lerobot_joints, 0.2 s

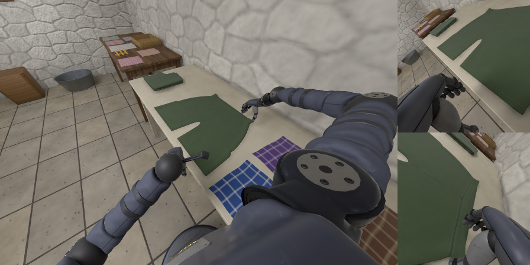R joints 73 91 -98 75 112 -31 -22, 450 -653 867, 0 1 -100, 100 -9 0, 70, tips 15 5 125, 21 89 125, 4 89 125, -12 90 122, -28 91 108. L joints 37 -2 -69 111 8 -98 61, 382 -148 888, -4 -12 -99, -95 32 0, 71, tips 15 -5 124, 21 -90 126, 4 -90 125, -12 -91 121, -28 -93 108. Torso joints 693. Base. Head -35 48. Camera 114 -46 1403, 55 -38 -74, -57 -82 0
{"right_j1.pos": 73.0, "right_j2.pos": 91.3, "right_j3.pos": -98.0, "right_j4.pos": 75.5, "right_j5.pos": 111.9, "right_j6.pos": -30.7, "right_j7.pos": -22.4, "right_grip.pos": 73, "right_thumb_x.pos": 15.1, "right_thumb_y.pos": 4.6, "right_thumb_z.pos": 124.5, "right_index_x.pos": 20.8, "right_index_y.pos": 89.5, "right_index_z.pos": 125.1, "right_middle_x.pos": 4.2, "right_middle_y.pos": 89.3, "right_middle_z.pos": 125.2, "right_ring_x.pos": -12.1, "right_ring_y.pos": 89.6, "right_ring_z.pos": 121.5, "right_little_x.pos": -27.8, "right_little_y.pos": 91.5, "right_little_z.pos": 108.5, "left_j1.pos": 36.7, "left_j2.pos": -1.6, "left_j3.pos": -69.1, "left_j4.pos": 111.5, "left_j5.pos": 7.7, "left_j6.pos": -98.1, "left_j7.pos": 60.5, "left_grip.pos": 74, "left_thumb_x.pos": 15.0, "left_thumb_y.pos": -4.5, "left_thumb_z.pos": 124.5, "left_index_x.pos": 20.7, "left_index_y.pos": -90.3, "left_index_z.pos": 125.6, "left_middle_x.pos": 4.2, "left_middle_y.pos": -90.5, "left_middle_z.pos": 125.1, "left_ring_x.pos": -12.1, "left_ring_y.pos": -91.1, "left_ring_z.pos": 121.4, "left_little_x.pos": -27.9, "left_little_y.pos": -92.8, "left_little_z.pos": 107.9, "t1.pos": 693.1, "forward.pos": 0.0, "left.pos": 0.0, "turn_left.pos": 0.0, "pan.pos": -35.0, "tilt.pos": 48.0}

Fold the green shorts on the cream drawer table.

{"right_j1.pos": 72.5, "right_j2.pos": 90.6, "right_j3.pos": -98.8, "right_j4.pos": 73.5, "right_j5.pos": 114.7, "right_j6.pos": -29.9, "right_j7.pos": -25.4, "right_grip.pos": 73, "right_thumb_x.pos": 15.3, "right_thumb_y.pos": 5.2, "right_thumb_z.pos": 124.8, "right_index_x.pos": 21.5, "right_index_y.pos": 90.0, "right_index_z.pos": 125.6, "right_middle_x.pos": 4.2, "right_middle_y.pos": 89.0, "right_middle_z.pos": 125.2, "right_ring_x.pos": -12.1, "right_ring_y.pos": 89.4, "right_ring_z.pos": 121.5, "right_little_x.pos": -27.1, "right_little_y.pos": 92.3, "right_little_z.pos": 107.9, "left_j1.pos": 42.7, "left_j2.pos": -5.1, "left_j3.pos": -77.0, "left_j4.pos": 106.5, "left_j5.pos": 11.2, "left_j6.pos": -95.9, "left_j7.pos": 69.3, "left_grip.pos": 72, "left_thumb_x.pos": 15.0, "left_thumb_y.pos": -3.5, "left_thumb_z.pos": 124.5, "left_index_x.pos": 20.7, "left_index_y.pos": -88.7, "left_index_z.pos": 125.6, "left_middle_x.pos": 4.2, "left_middle_y.pos": -88.9, "left_middle_z.pos": 125.1, "left_ring_x.pos": -12.1, "left_ring_y.pos": -90.9, "left_ring_z.pos": 121.4, "left_little_x.pos": -27.9, "left_little_y.pos": -92.5, "left_little_z.pos": 108.7, "t1.pos": 693.9, "forward.pos": 0.0, "left.pos": 0.0, "turn_left.pos": 0.0, "pan.pos": -34.9, "tilt.pos": 48.0}
